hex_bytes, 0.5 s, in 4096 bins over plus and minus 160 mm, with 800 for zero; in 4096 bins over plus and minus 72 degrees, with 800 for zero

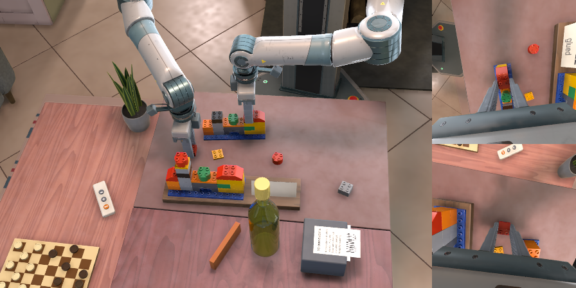R -204 1307 972, 0 100 0, 13 0 99, 31. L -20 1239 1039, 0 100 1, -5 1 -100, 31. Base. Camera 1323, -8 80 60, 100 10 0

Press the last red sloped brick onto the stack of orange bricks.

8017F7806800800800FFB7F27FF759800800800D64800800800
